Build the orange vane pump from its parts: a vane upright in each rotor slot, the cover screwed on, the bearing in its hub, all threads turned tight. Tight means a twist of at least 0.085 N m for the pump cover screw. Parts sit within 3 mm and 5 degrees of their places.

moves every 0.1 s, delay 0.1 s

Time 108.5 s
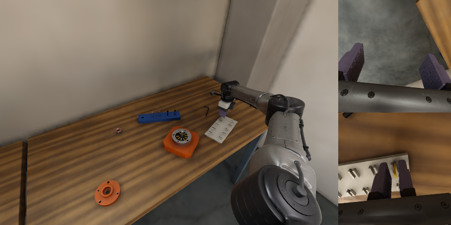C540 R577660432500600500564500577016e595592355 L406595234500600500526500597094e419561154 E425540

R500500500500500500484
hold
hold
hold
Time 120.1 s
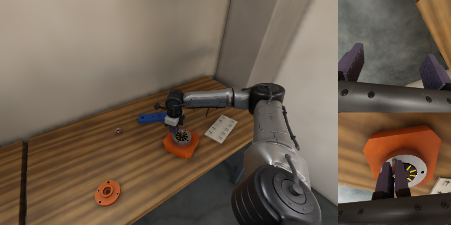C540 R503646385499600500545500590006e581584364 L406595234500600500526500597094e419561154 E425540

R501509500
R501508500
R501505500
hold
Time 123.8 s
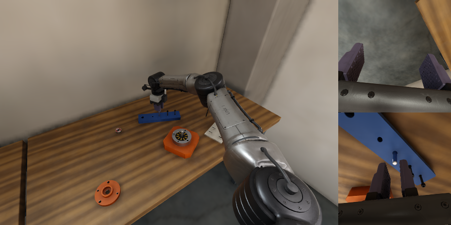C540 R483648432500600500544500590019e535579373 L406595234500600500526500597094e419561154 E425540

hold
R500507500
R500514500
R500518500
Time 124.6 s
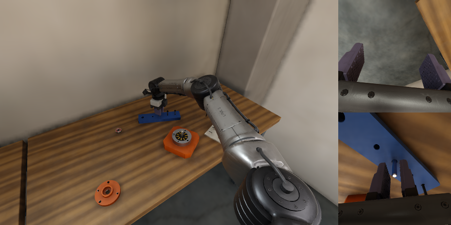C540 R483656432500600500544500590019e532582373 L406595234500600500526500597094e419561154 E425540

R500500500500501500480
hold
hold
hold
hold
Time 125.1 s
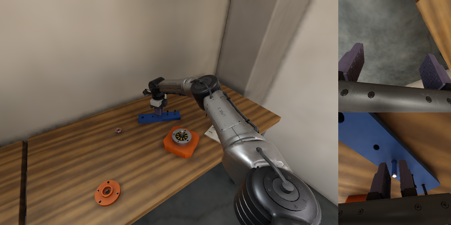C540 R483656432500600500545500589009e532582373 L406595234500600500526500597094e419561154 E425540

hold
hold
hold
R500489500
R501478499
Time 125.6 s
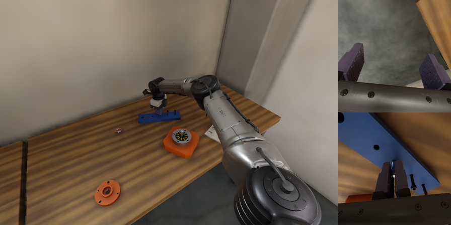C540 R483656432500600500545500589006e532582373 L406595234500600500526500597094e419561154 E425540

R506473492
R513475482
R521478469
R526480461
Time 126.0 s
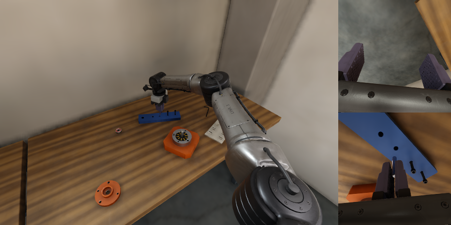C540 R486645427500600500545500589006e548578373 L406595234500600500526500597094e419561154 E425540

R529480456
R529481456
R529482456
R529482456
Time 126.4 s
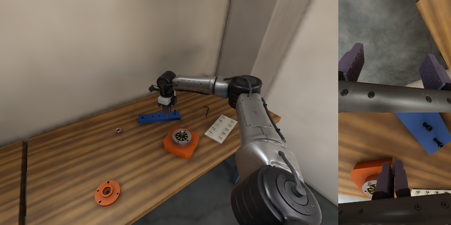C540 R498637409500600501545499589006e571582368 L406595234500600500526500597094e419561154 E425540

R530482455e542515482
R530483456
R528488457
R527496460
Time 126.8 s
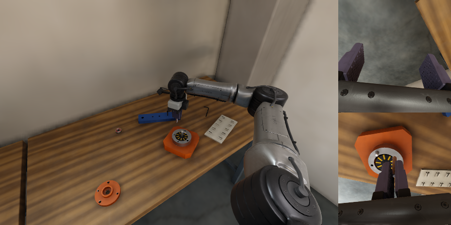C540 R510630391499600501545499589006e588588360 L406595234500600500526500597094e419561154 E425540

R524513464e528509481
R520527470e522510483
R513531480e515507488
R506525490e507503494
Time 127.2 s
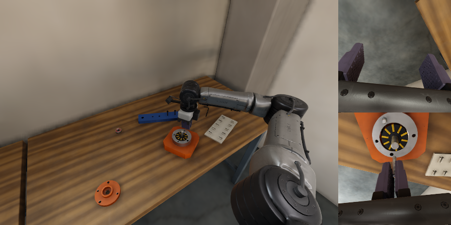C540 R519636378500600500545500589006e597592354 L406595234500600500526500597094e419561154 E425540

R502514497
hold
hold
hold
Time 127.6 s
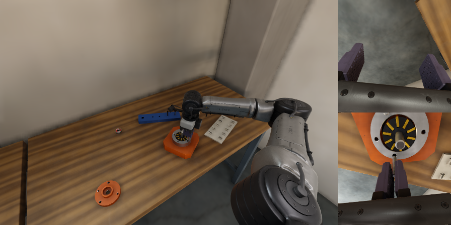C540 R520641376500600500545500589006e598592353 L406596234500600500526500597094e419561154 E425540

R500501500
R500503501
R500506501
R500509500
R500510499
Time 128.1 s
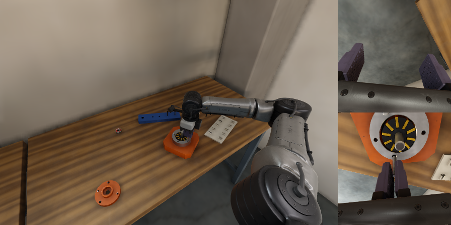C540 R519643376500600500545500589006e598592353 L406596234500600500526500597094e419561154 E425540

R501511499
R501510500
R500510500
R500509500
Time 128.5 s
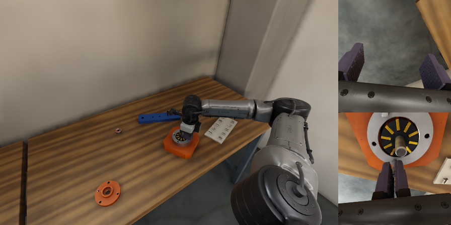C540 R520647376500600500545500589006e597592353 L406596234500600500526500597094e419561154 E425540

R500508500e499504500
hold
hold
R500500500
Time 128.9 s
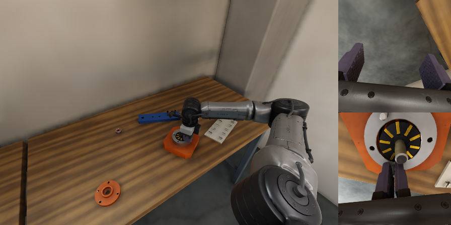C540 R520650376500600500545500589006e597592353 L406596234500600500526500597094e419561154 E425540

hold
R500501500
R500504500
R500507500
hold
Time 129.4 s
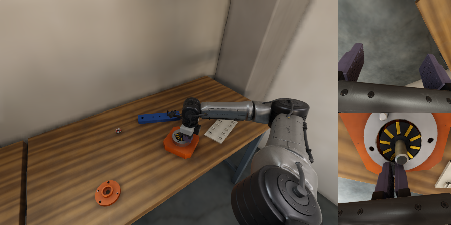C540 R520651376500600500545500589006e597592354 L406596234500600500526500597094e419561154 E425540

hold
hold
R500500500500499500510
R500500500500499500508
hold
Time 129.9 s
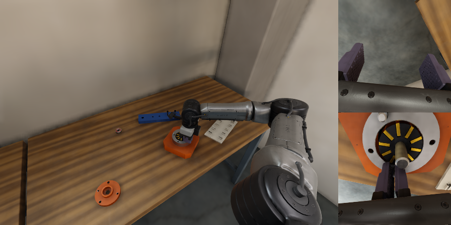C540 R520652376500600500545500590006e597592354 L406596234500600500526500597094e419561154 E425540

hold
hold
hold
hold
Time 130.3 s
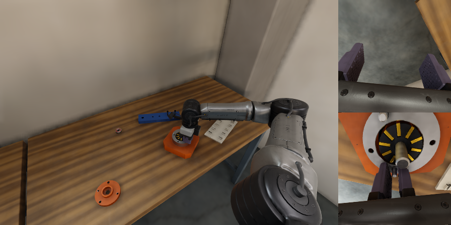C540 R520652376500600500544500590014e597592354 L406596234500600500526500597094e419561154 E425540

hold
R500493500
R499485500
R495477496
R487474491500501500500e494499505
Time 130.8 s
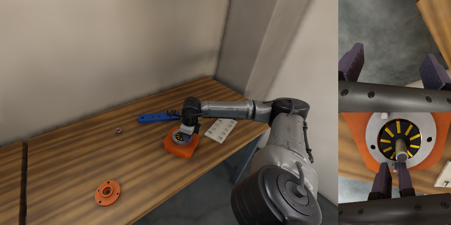C540 R519646376500600500545500590014e597591354 L406596234500600500526500597094e419561154 E425540

R475481484e484498512
R464492476500501500540e473494519
R457502471500501500540e463489524
R454508469500501500540e454486526
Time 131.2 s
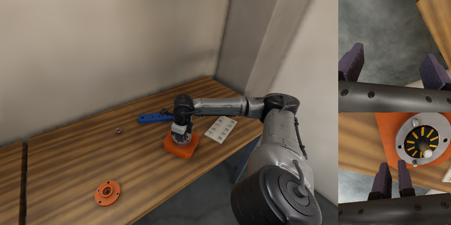C540 R506642367500600500546500589016e587589361 L406596234500600500526500597094e419561154 E425540

R454510469500501500540e450484525
R453509469500501500532e445484522
R453510469
R453509470
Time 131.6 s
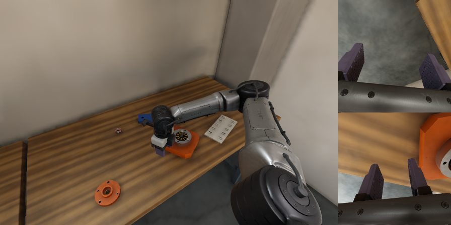C540 R486646354500600501547499588052e564582370 L406595234500600500526500597094e419561154 E425540

R455510469499501500500
R454510468e436489506 Le500500500
R453510468500501501500
R453510468500501501500
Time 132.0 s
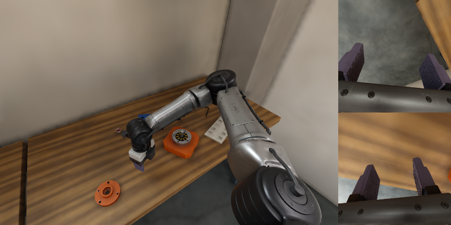C540 R467650341501600500548500588057e537577373 L406596234500600500526500597094e419561154 E425540

R453510469
R454510469499501500500
R455509469e442499484
R457509471500501500500e445499481
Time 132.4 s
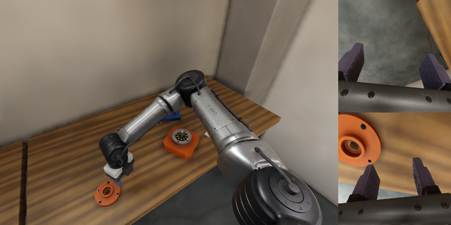C540 R448654328501600500550500587057e512576368 L406595234500600500526500597094e419561154 E425540

R465507476
R476505483500501501500
R488503492
hold
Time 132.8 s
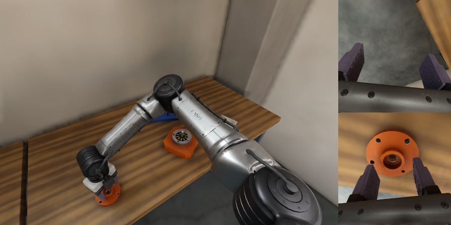C540 R437657321500600500551500586057e499577363 L406596234500600500526500597094e419562154 E425540

hold
hold
R500506500
R500513501
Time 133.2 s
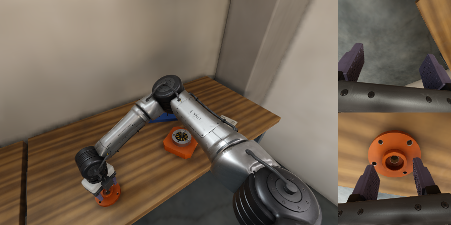C540 R437658321500600500550500586057e499578363 L406596234500600500526500597094e419562154 E425540

R500517501
R500515500
R500509500
hold
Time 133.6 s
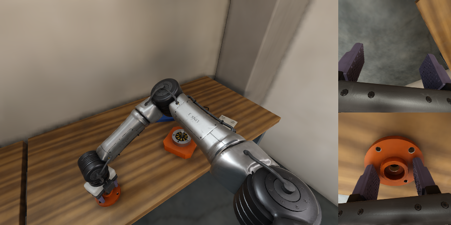C540 R437664321500600500550500586057e497581362 L406596234500600500526500597094e419562154 E425540

hold
R500500500500500500460
R500500500500500500460
R500500500500500500460
hold
R500500500500500500460
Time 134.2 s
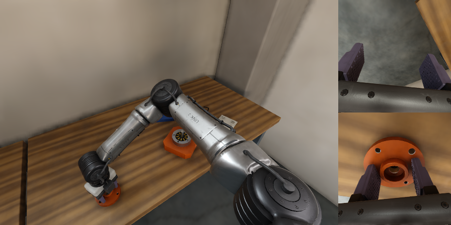C540 R437664321500600500550500586045e497581362 L406596234500600500526500597094e419562154 E425540

R500500500500500500460
R500500500500500500490
R500500500500500500490
R500500500500500500490
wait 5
R501493501500499500500
R504485503500498500500
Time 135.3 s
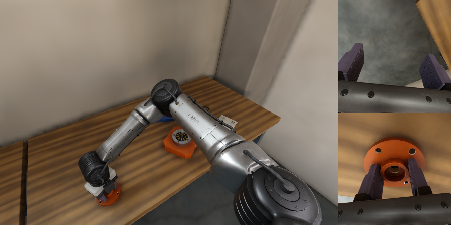C540 R437663321500600500550500587043e498580362 L406596234500600500526500597094e419562154 E425540

R513479512500493500500
R525476523500488500500
R535479531500485500500
R540482533500483500500e553491517
